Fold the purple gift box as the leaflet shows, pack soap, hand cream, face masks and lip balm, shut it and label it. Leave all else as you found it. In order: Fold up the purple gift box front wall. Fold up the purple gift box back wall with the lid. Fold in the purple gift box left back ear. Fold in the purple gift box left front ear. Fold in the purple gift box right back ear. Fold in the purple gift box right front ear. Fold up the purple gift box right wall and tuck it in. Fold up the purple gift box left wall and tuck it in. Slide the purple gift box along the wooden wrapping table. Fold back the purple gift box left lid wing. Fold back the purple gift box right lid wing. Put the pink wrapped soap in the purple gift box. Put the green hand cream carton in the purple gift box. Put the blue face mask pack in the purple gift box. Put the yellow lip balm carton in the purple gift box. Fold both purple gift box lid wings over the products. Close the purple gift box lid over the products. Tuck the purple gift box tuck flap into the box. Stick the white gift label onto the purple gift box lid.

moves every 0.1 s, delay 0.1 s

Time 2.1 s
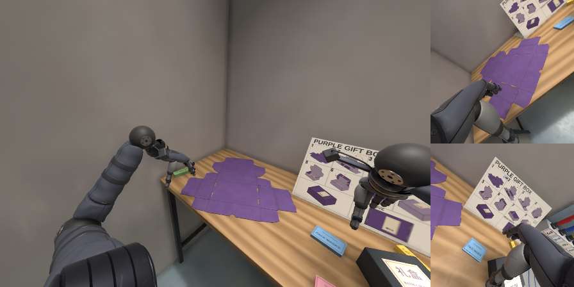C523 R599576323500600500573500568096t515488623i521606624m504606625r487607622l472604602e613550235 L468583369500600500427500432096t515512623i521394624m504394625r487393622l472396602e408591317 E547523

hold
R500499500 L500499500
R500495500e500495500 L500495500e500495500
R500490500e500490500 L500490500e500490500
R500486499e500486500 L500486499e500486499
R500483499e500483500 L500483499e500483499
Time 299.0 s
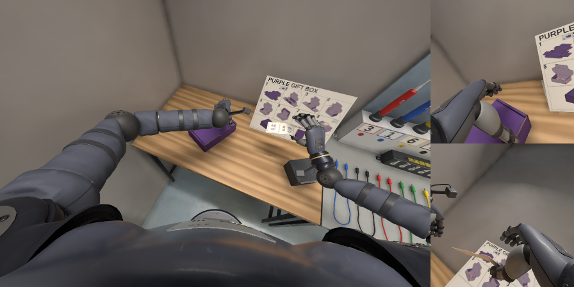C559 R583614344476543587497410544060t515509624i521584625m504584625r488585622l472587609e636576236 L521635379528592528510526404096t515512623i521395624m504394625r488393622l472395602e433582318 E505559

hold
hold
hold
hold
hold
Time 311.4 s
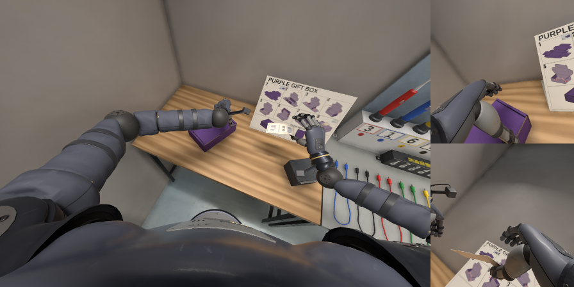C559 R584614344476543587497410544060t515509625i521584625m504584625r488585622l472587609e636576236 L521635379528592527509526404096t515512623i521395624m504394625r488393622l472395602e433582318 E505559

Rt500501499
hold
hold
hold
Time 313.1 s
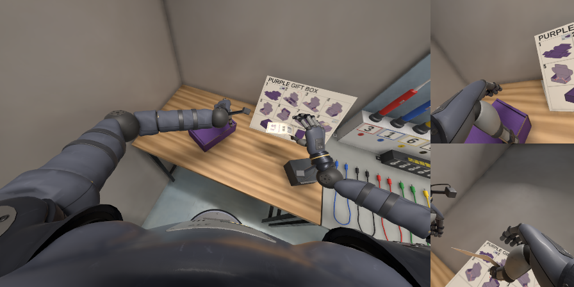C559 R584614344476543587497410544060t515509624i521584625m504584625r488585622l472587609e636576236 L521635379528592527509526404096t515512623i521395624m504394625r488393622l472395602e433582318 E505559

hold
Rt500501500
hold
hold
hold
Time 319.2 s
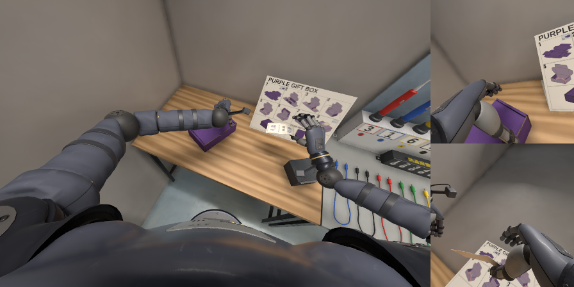C559 R584614344476543587497410544060t515509625i521584625m504584625r488585622l472587609e636576236 L521635379528592527509526404096t515512623i521395624m504394625r488393622l472395602e433582318 E505559

hold
Rt500500499
hold
hold
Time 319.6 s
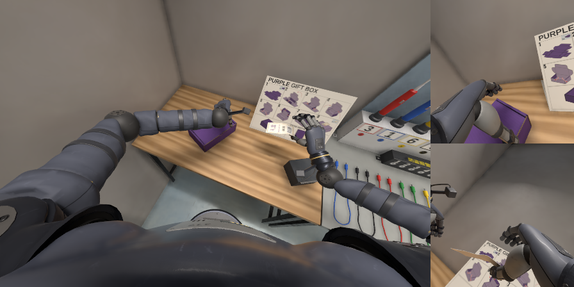C559 R584614344476543587497410544060t515509624i521584625m504584625r488585622l472587609e636576236 L521635379528592527509526404096t515512623i521395624m504394625r488393622l472395602e433582318 E505559

hold
hold
hold
Rt500501500
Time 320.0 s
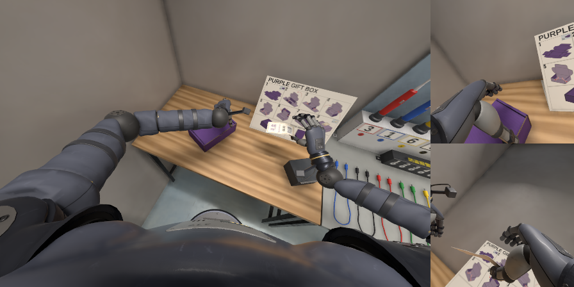C559 R584614344476543587497410544060t515509624i521584625m504584625r488585622l472587609e636576236 L521635379528592527509526404096t515512623i521395624m504394625r488393622l472395602e433582318 E505559

hold
hold
Rt499500500
hold
hold
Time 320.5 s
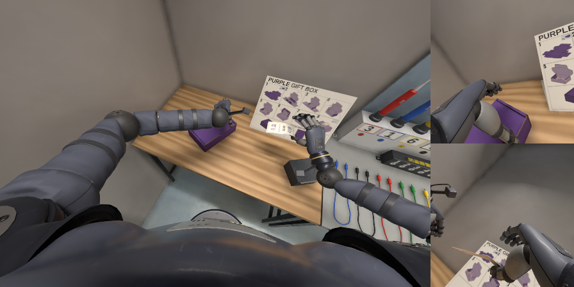C559 R584614344476543587497410544060t515510624i521584625m504584625r488585622l472587609e636576236 L521635379528592527509526404096t515512623i521395624m504394625r488393622l472395602e433582318 E505559

hold
Rt500500501
hold
hold
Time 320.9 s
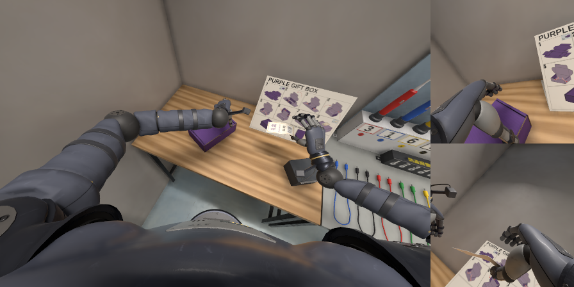C559 R584614344476543587497410544060t515509625i521584625m504584625r488585622l472587609e636576236 L521635379528592527509526404096t515512623i521395624m504394625r488393622l472395602e433582318 E505559

hold
hold
hold
hold
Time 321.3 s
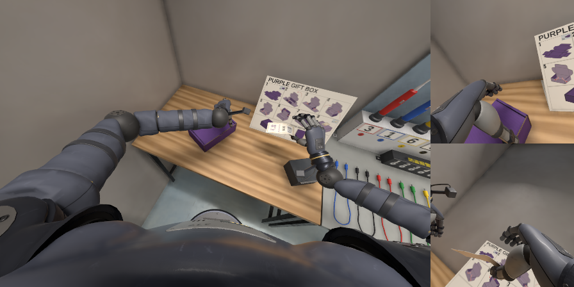C559 R584614344476543587497410544060t515509625i521584625m504584625r488585622l472587609e636576236 L521635379528592527509526404096t515512623i521395624m504394625r488393622l472395602e433582318 E505559

Rt501500499
hold
hold
hold
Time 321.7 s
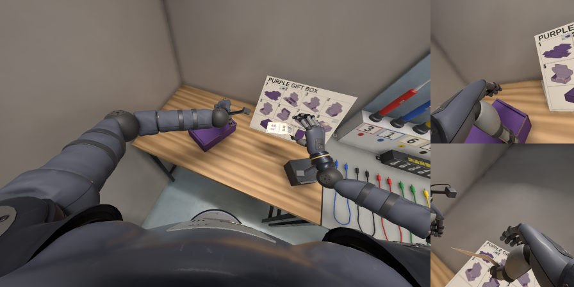C559 R584614344476543587497410544059t515510624i521584625m504584625r488585622l472587609e636576236 L521635379528592527509526404096t515512623i521395624m504394625r488393622l472395602e433582318 E505559

hold
hold
hold
hold
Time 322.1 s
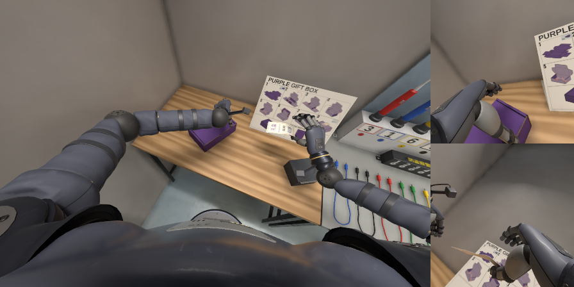C559 R584614344476543587497410544060t515509624i521584625m504584625r488585622l472587609e636576236 L521635379528592527509526404096t515512623i521395624m504394625r488393622l472395602e433582318 E505559

hold
hold
Rt499500500
hold
Rt499499501
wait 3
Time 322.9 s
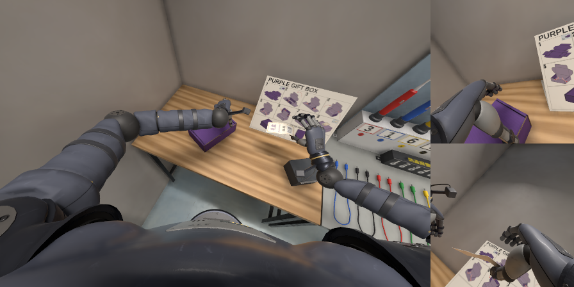C559 R584614344476543587497410544061t514508625i521584625m504584625r488585622l472587609e636576236 L521635379528592527509526404096t515512623i521395624m504394625r488393622l472395602e433582318 E505559

Rt501501500
hold
hold
Rt500501499
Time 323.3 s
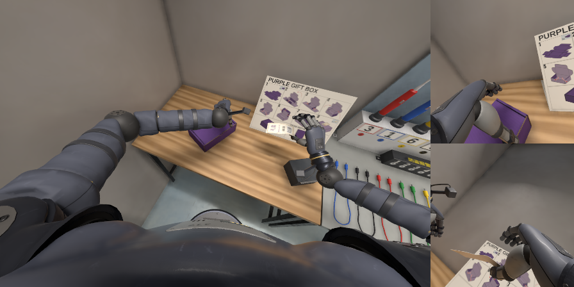C559 R584614344476543587497410544060t515509625i521584625m504584625r488585622l472587609e636576236 L521635379528592527509526404096t515512623i521395624m504394625r488393622l472395602e433582318 E505559

hold
hold
hold
Rt500499500
